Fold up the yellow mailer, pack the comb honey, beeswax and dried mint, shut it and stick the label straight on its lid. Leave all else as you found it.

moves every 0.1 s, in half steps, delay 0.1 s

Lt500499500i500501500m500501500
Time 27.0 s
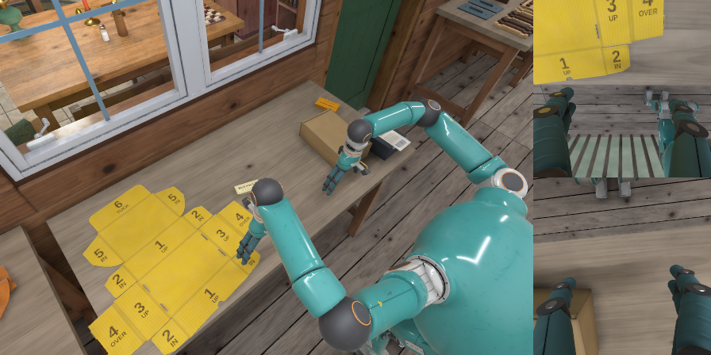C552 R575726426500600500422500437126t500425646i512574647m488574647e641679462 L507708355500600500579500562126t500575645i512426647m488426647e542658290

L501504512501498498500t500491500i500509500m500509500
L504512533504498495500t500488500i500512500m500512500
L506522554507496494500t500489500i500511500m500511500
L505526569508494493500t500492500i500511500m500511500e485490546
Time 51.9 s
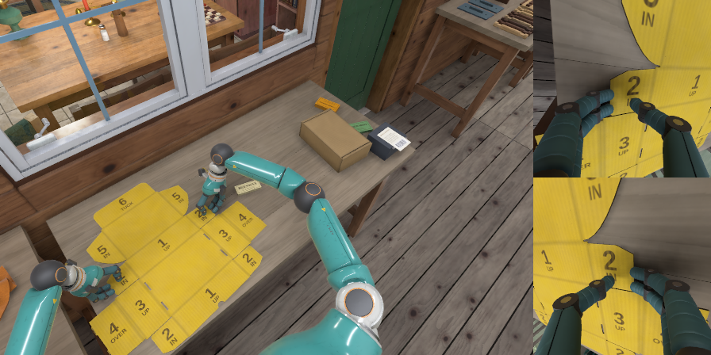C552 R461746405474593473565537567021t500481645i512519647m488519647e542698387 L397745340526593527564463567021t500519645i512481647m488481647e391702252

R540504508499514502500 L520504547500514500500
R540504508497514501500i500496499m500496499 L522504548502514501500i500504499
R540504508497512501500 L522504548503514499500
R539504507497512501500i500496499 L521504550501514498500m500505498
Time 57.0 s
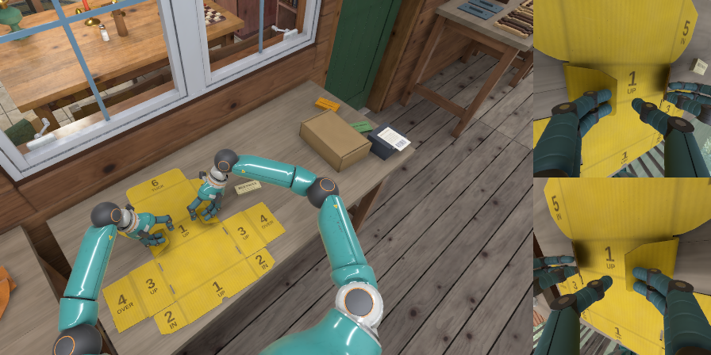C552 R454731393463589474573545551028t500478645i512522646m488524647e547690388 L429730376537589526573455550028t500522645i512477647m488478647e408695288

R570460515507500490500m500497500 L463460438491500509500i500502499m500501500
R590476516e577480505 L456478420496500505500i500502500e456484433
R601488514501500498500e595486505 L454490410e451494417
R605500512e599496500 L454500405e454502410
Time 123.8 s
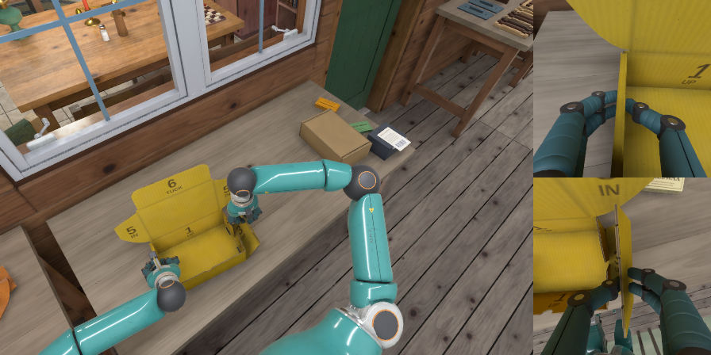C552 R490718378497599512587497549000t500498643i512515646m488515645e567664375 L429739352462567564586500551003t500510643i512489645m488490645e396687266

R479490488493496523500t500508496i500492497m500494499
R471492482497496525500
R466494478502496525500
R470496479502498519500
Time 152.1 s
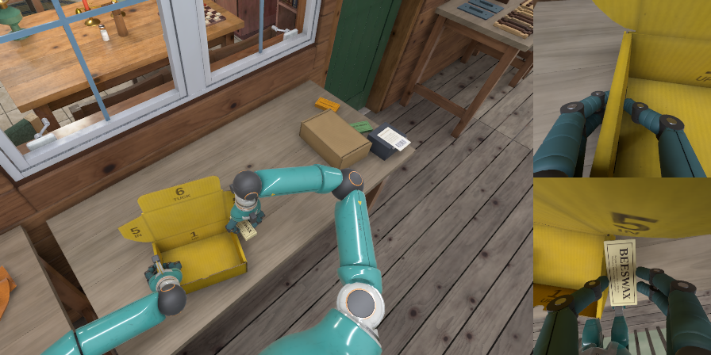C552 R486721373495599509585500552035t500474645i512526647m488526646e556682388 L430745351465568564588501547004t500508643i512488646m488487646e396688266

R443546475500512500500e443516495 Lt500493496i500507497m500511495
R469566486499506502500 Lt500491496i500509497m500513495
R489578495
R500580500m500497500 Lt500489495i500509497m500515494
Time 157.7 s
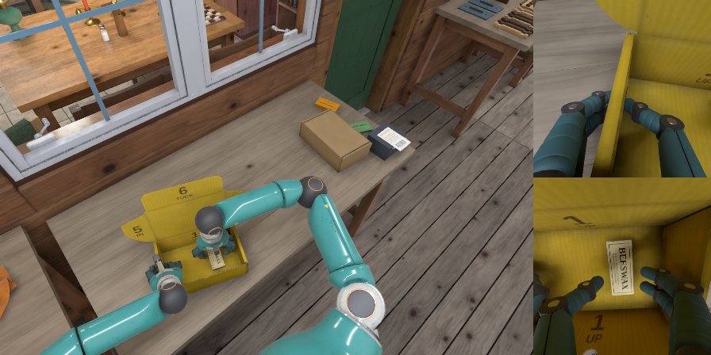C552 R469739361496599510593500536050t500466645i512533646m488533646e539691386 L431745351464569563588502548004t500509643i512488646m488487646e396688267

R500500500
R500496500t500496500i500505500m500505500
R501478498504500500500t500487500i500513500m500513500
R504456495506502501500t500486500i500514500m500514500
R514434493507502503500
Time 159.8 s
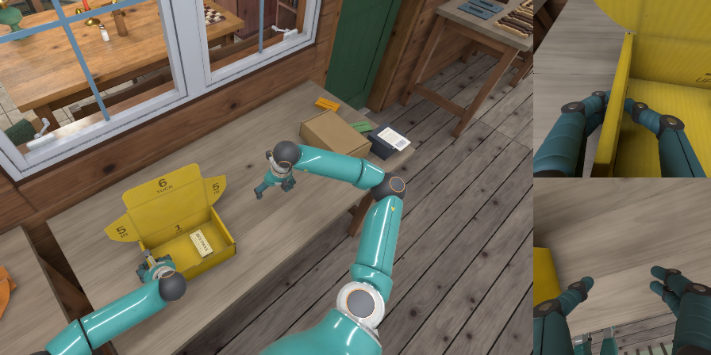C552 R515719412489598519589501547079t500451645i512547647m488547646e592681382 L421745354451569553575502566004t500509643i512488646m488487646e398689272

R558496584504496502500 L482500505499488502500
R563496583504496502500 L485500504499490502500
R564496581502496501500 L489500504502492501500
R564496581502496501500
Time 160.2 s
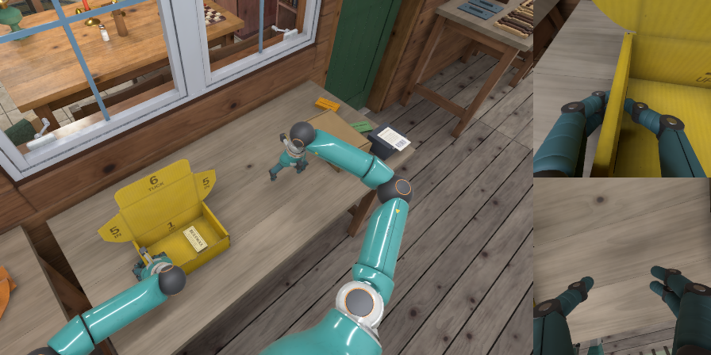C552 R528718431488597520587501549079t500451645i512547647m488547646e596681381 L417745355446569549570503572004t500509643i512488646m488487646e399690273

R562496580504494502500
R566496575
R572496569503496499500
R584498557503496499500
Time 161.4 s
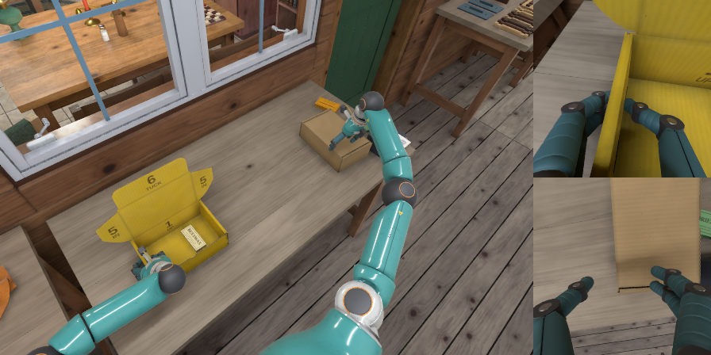C552 R580717465484596522582501557079t500451645i512547647m488547646e597683381 L417745355446569548569503573004t500509643i512488646m488487646e399690273

hold
R500500500
hold
hold
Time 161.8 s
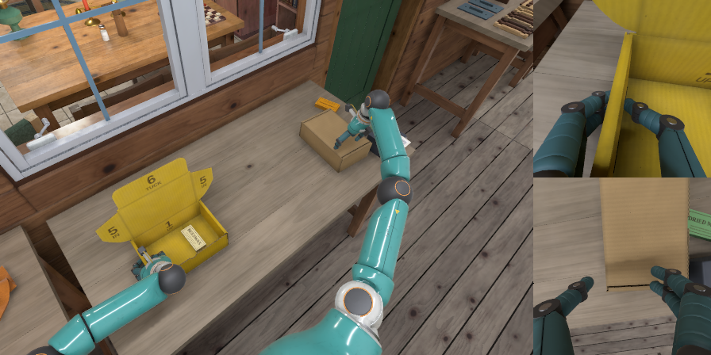C552 R583717466484596522581500558079t500451645i512547647m488547646e596683381 L417745355446569548569503573004t500509643i512488646m488487646e399690274

B500498501
B500496502
B500493503
B500490504
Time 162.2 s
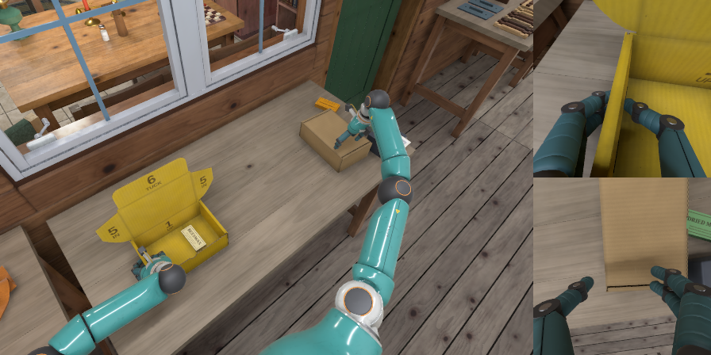C552 R583717466484596522581500558079t500451645i512547647m488547646e597683382 L418745355446569548568503573004t500509643i512488646m488487646e400690274

B500487506
B499484508
B499481509
B499478510
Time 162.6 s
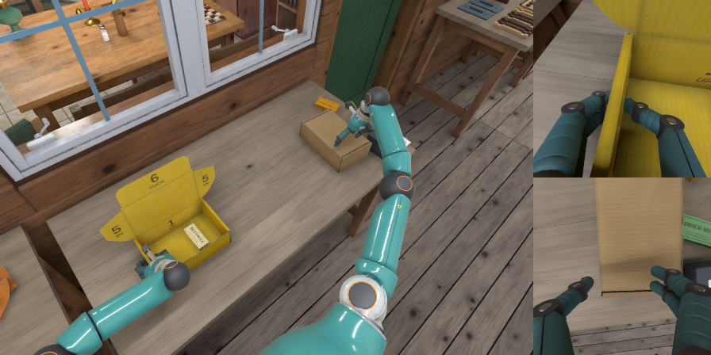C552 R583717471484596522580500560079t500451645i512547647m488547646e599683388 L420745357445569547567503574004t500509643i512488646m488487646e405690275

B500476511
B500474512
B500472513
B499470514
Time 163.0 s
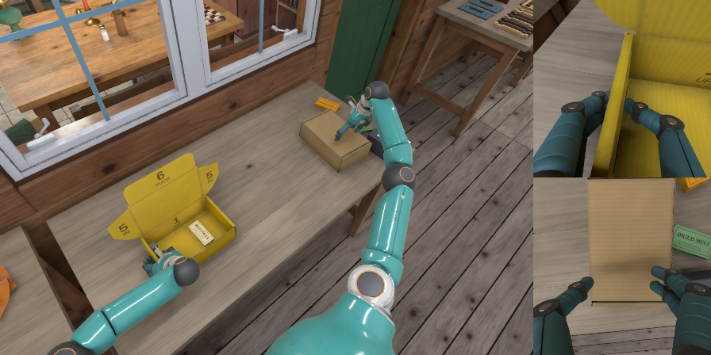C552 R584717479483596521578500562079t500451645i512547647m488547646e603683397 L425745359443569545564503576004t500509643i512488646m488487646e413690277

B499467515
B499465515
B500465516
B500464517
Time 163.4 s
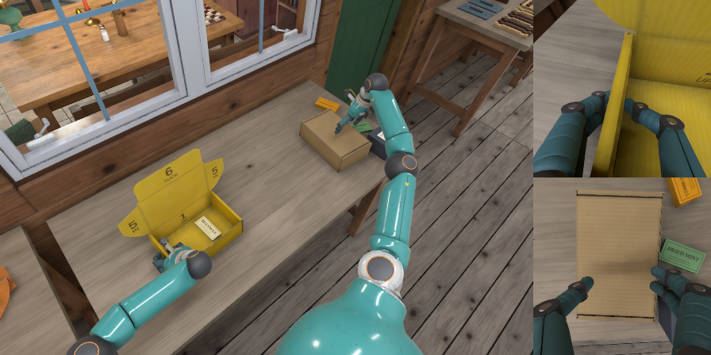C552 R586717490482596521575500566079t500451645i512547647m488547646e608683409 L432745363441569543561503579004t500509643i512488646m488487646e424690280

B500462518
B499461518
B499461518
B500461518
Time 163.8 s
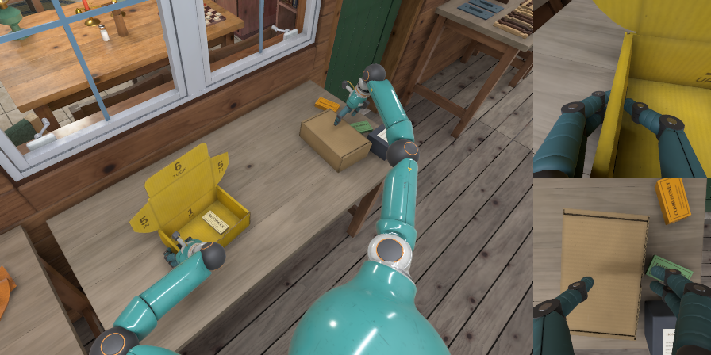C552 R586717502481596519572500570079t500451645i512547647m488547646e613683423 L439745367439569539557503582004t500509643i512488646m488487646e436690284

B500460518
B499460518
B499461518
B500461518
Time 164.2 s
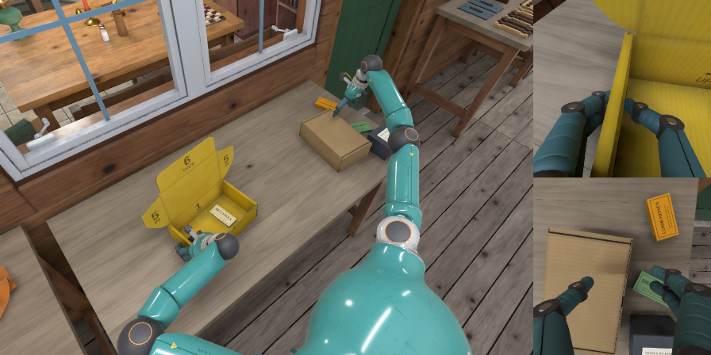C552 R586717516480596518568500574079t500451645i512547647m488547646e617683437 L447745373437569536552503585004t500509643i512488646m488487646e448690290

B500462517
B499463517
B499464517
Lt500493497i500505498m500511496 B500465516
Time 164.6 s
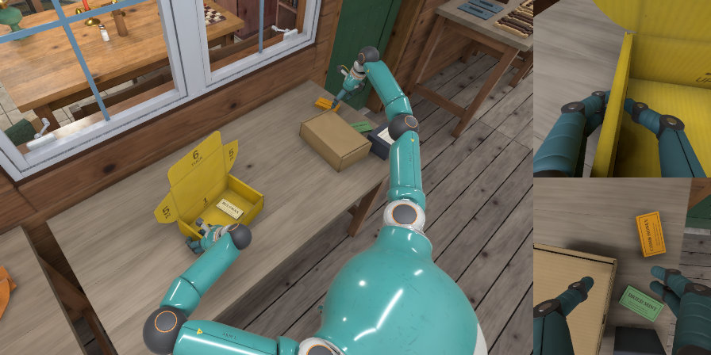C552 R585717528479596517564500577079t500451645i512547647m488547646e620683451 L454745378435569533547503588004t500509643i512488646m488487646e459690295

Lt500492497i500506498 B500467515
Lt500493497i500505498 B499469514
B499471513
B500473512
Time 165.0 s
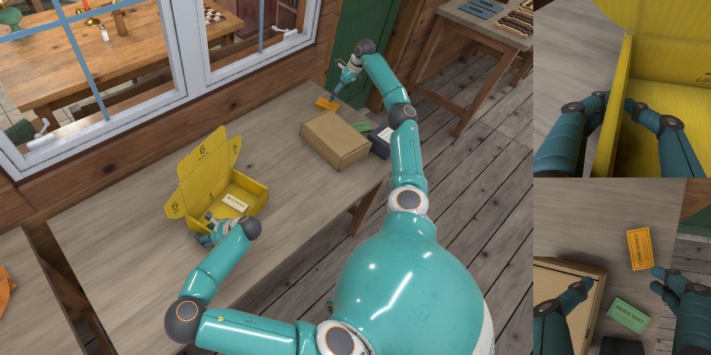C552 R583717539478596516560500580079t500451645i512547647m488547646e622683463 L459745383434569530543503590004t500509643i512488646m488487646e468690300

B500475512
B500478511
Lt500492497i500506498 B499481509
Li500505498 B499483507
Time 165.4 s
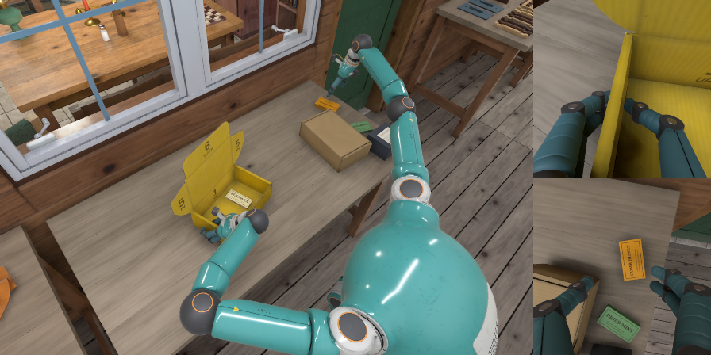C552 R582718546478596516557500582079t500451645i512547647m488547646e623683472 L463745387433569527540503591004t500509643i512488646m488487647e474690304

B500485507
Lt500493497 B500488506
B500492504
B500495502
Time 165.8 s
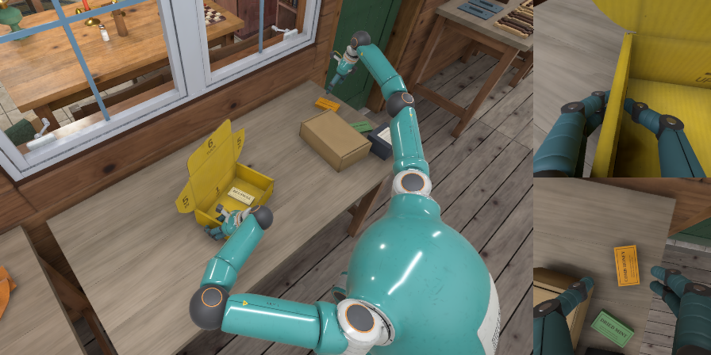C552 R581718551477596515556500583079t500451645i512547647m488547646e623683477 L465745389432569526539503592004t500509643i512488647m488487647e477690306

hold
hold
hold
R502508501500498500500 L500500500500500500500t500494497m500509496
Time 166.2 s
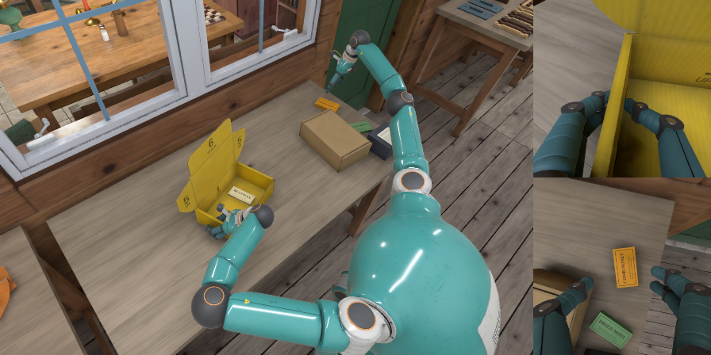C552 R581717551477596515556500583079t500451645i512547647m488547646e624683477 L466745389432569526538503592004t500509643i512488647m488487647e478690306

R503518504498496499500 Lt500497499i500502500m500504499
R501528507499496497500 Lt500501500i500499500m500499500
R501536507499494497500 L500498500t500502500i500498500m500498500
R503540508499494497500 Lt500503500i500497500m500497500
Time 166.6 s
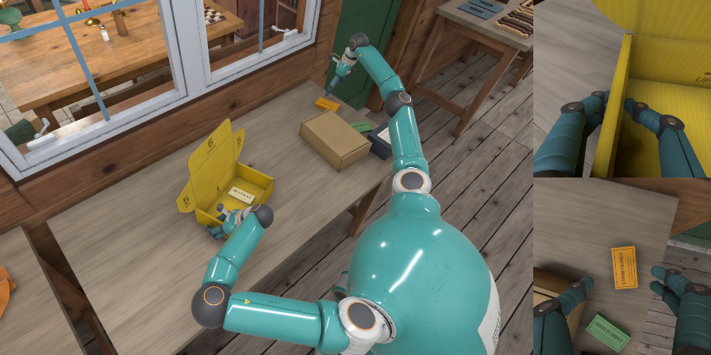C552 R581723552478597514553500585079t500451645i512547647m488547646e622685478 L466745389433569526538503592007t500510644i512486647m488485647e478690306

R503540508499494497500 L498494499502502501500t500504500i500496500m500496500
R500540504 L496478498503512499500t500513501i500490500m500490500
R500540500 L494460495502518496500t500515502i500488500m500489500
R503540499 L496446494499518488500t500513502
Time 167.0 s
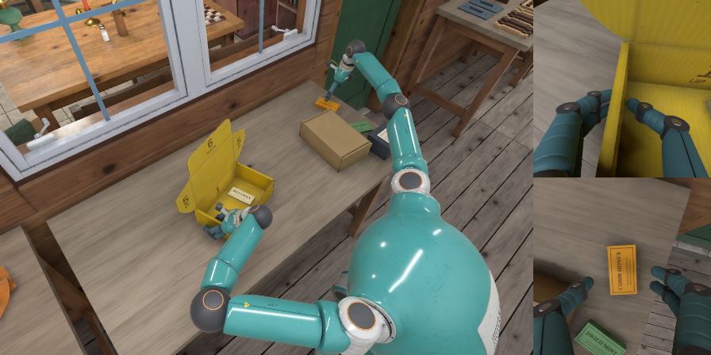C552 R582732553479597513550500586079t500451645i512547647m488547646e623688478 L465740389435569531545502589026t500521645i512478647m488477647e478687301

R502538501 L501442494493514481500
R500532500 L503438493488506474500
R500524500 L506440492485502471500t500502500
R500512500498500499500 L508450493487500476500
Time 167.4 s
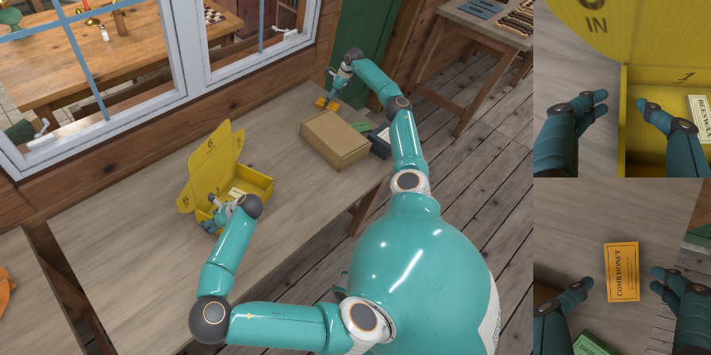C552 R582739553479597513550500586079t500451645i512547647m488547646e625690478 L466728387450582529551500586038t500528646i512473647m488473647e479679297

L507464494491500482500
L504482497
hold
L500500500
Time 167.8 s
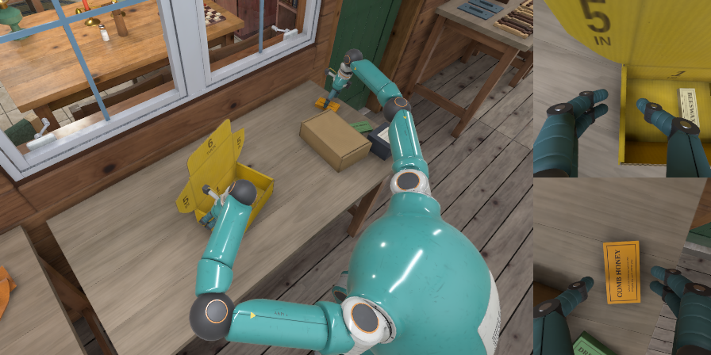C552 R582739553479597512550500586079t500451645i512547647m488547646e624691478 L467723386457586526551500586039t500529646i512473647m488473647e480677298

hold
Rt500501500i500499500
R500504500
R500510500
R500512500
R502512501
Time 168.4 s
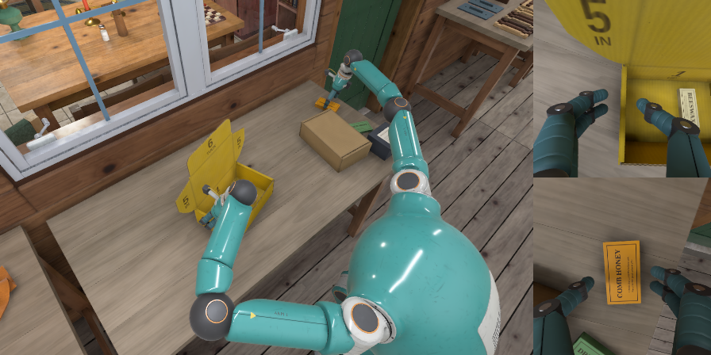C552 R582741553479597512550500586078t500452645i512547647m488547646e624691479 L467723386457586526551500586039t500529646i512473647m488473647e480677298

R502512501
R500512500
R500510500
R500512500
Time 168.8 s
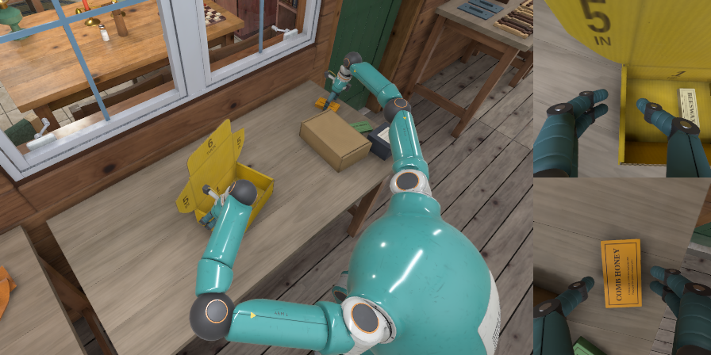C552 R582743553479597512550500586078t500452645i512547647m488547646e625692479 L467723386457586526551500586039t500529646i512473647m488473647e480677298

R500512500
R500512500
R500510500
R501512498
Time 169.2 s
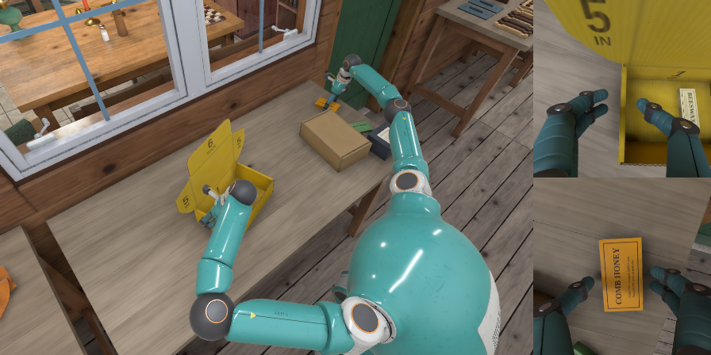C552 R582746554479597512550500586078t500452645i512547647m488547646e625693479 L467723386457586526551500586039t500529646i512473647m488473647e480677298

R501512498
R500510500
R500500500
hold
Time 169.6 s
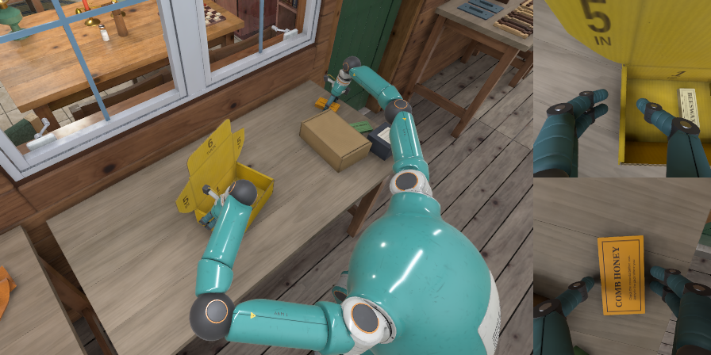C552 R582747553479597512550500586078t500452645i512547647m488547646e626693479 L467723386457586526551500586039t500529646i512473647m488473647e480677298

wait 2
Rm500499500
hold
R499500502t500502500i500497500m500497500
Rt500505500i500495500m500494500
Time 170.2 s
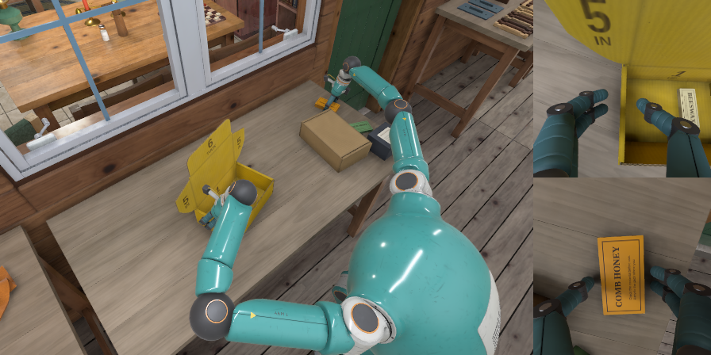C552 R582747553479597512550500586077t500452645i512546647m488547646e626693479 L467723386457586526551500586039t500529646i512473647m488473647e480677298

Ri500495500
Rt500504500i500495500m500494500
Rt500505500i500495500m500495500
Rt500505500i500495500m500495500
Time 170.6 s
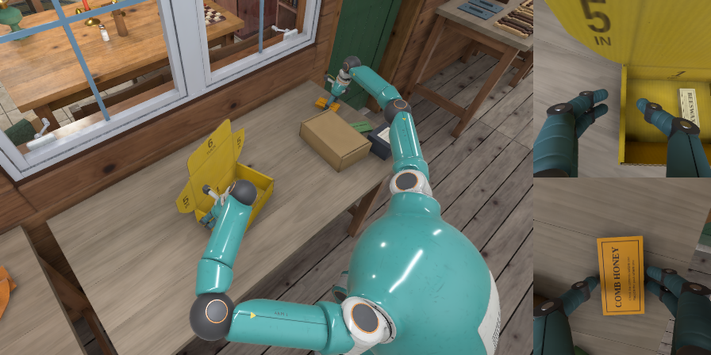C552 R582747554479597512550500586066t500458645i512540647m488541646e626693479 L467723386457586526551500586039t500529646i512473647m488473647e480677298

Rt500505500i500495500m500495500
Rt500505500i500495500m500495500
Rt500505500i500495500m500495500
Rt500505500i500495500m500495500
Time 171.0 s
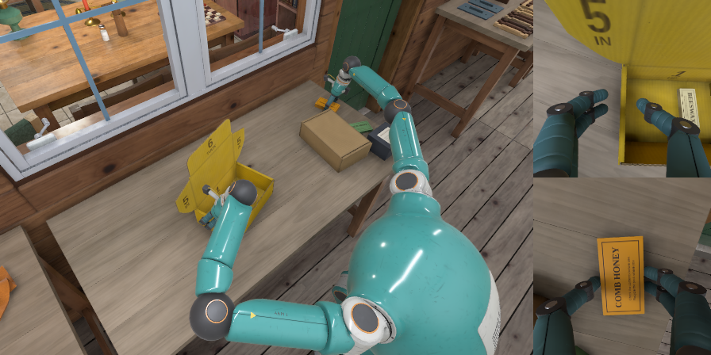C552 R582747554479597512550500586055t500463645i512536647m488536646e626693479 L467723386457586526551500586039t500529646i512473647m488473647e480677298

Rt500499500i500501500m500495500
Rt500502500i500498500m500498500
Rt500506499i500495499m500496500
Rt500510499i500492499m500495500
Ri500493499m500494499
Rt500510499i500493499m500493499
Ri500492499m500492499
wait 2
R500484500 L497492488500506500500t500495500i500506500m500506500
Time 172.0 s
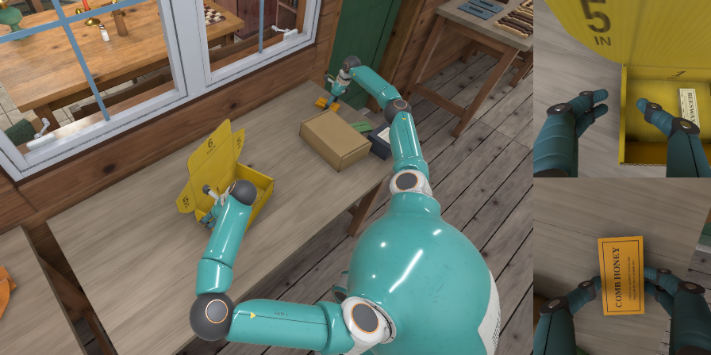C552 R582747554479597512550500586052t500465645i512535647m488535646e626693479 L467723386457586526551500586039t500529646i512473647m488473647e480677298

R500464500 L495484473497514501500
R501438498501500503500 L492474456497524501500t500495500
R503420495 L488468446497530501500t500493498i500506498m500506498
R502408486 L487466443497532501500t500499500i500501500m500501500
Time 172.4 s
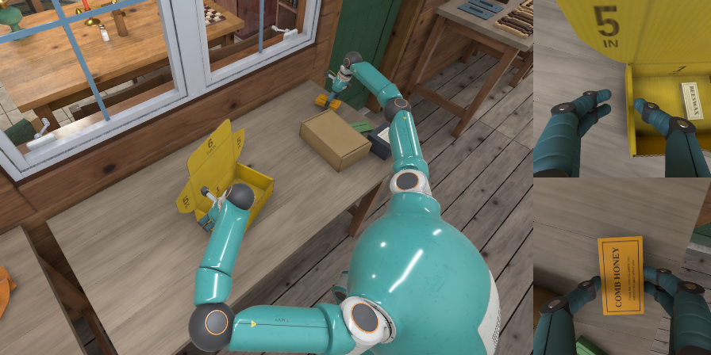C552 R582738553478597512550500586052t500465646i512535647m488535646e625689478 L466719380460586530562501579029t500524646i512478647m488478647e481676286

R498410475 L486466449496532503500
R480436453 L488468465496532503500
R457466431 L490468480495532502500i500499500m500499500
R442488417 L490468489495532502500
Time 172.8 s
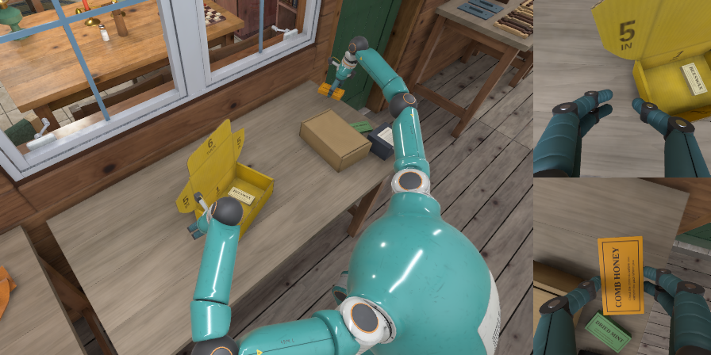C552 R579722546479597513550500586052t500465646i512535647m488535646e631684476 L463712370466586537579505562027t500523645i512479647m488479647e484675275

R435496412 L489468490495532502500
R433498411 L490470493496532500500
R433498411 L490468493497532501500
R433498411 L490470493496532503500
